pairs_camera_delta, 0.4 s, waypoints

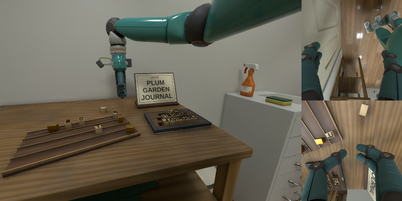R -116 -29 518, 3 97 24, -23 -23 95, 20, tips 0 -19 146, 12 18 146, -12 18 147. L -301 3 -284, -1 96 27, 96 -7 26, 126, tips 0 75 145, 12 -74 147, -12 -74 147. Base. Head -46 16. Camera 200, 0 -96 -27

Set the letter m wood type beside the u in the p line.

R: position x=+9 y=+14 z=+2 rotation rx=+0.1 ry=+3.8 rz=-6.9 grip=-1 thumb thumb_x=+0 thumb_y=+0 thumb_z=+0 index index_x=+0 index_y=+0 index_z=+0 middle middle_x=+0 middle_y=+0 middle_z=+0 | L: position x=+0 y=+0 z=+0 rotation rx=+0.1 ry=-0.7 rz=-0.3 | base forward=+0 left=+0 turn_left=+0.0
